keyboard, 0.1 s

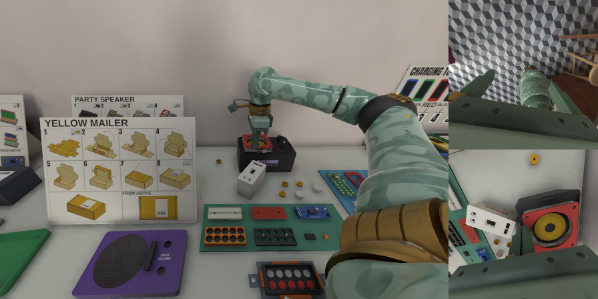R 109 317 500, -1 100 0, -2 0 100, 1. L -425 306 -338, 0 100 1, 20 -1 98, 110. Base. Head -44 34. Camera 1263, 0 56 83, 100 0 0

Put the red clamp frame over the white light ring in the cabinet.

R> d1 f3 x1
